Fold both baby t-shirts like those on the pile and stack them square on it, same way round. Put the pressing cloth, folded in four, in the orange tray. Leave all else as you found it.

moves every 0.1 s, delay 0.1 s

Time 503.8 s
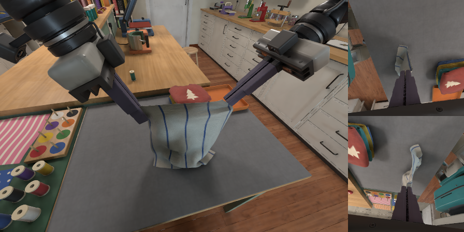C545 R534556321435574483526500403002e621513271 L481558308533594509475500597002e392526289 E500546

R497511514 L496510513
R497511513 L496510513
R497510513 L496510513
R497510513 L497510513
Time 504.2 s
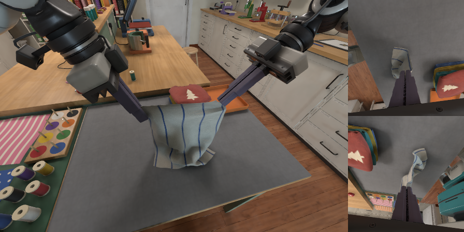C545 R533561327435574483526500403002e618515276 L480563314533594509475500597002e391529288 E500546

R497510513 L497510513
R497510514 L496510513
R497509514 L496509514
R497510513 L496509514
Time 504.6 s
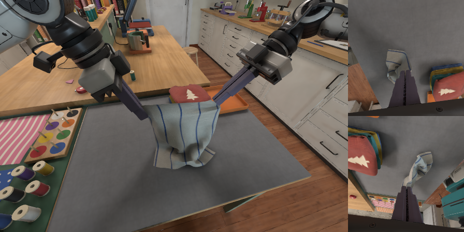C545 R531565333435574483526500403002e614516281 L478567319533594509475500597002e390532289 E500546

R497510514 L496509513
R497509514 L497509513
R497508513 L497509513
R497508511 L497508511
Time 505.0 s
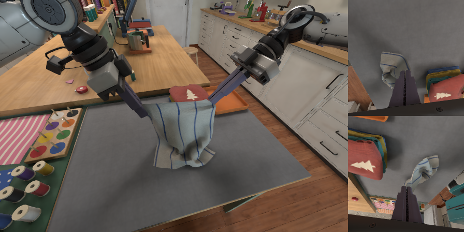C545 R530569339435574483526500403002e610518285 L477571325533594509475500597002e391534289 E500546

R498507510e492499506 L497506510
R498505509 L497505509
R498504507 L498504507
R499503505 L499503505
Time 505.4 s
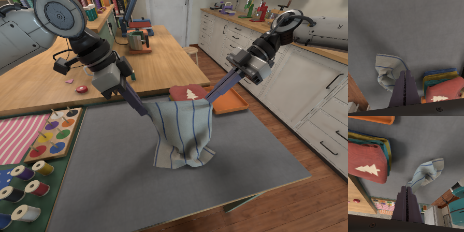C545 R529572343435574483525500403002e607518288 L476573329534594509475500597002e391535289 E500546

R500502503
L499500501
hold
hold
hold
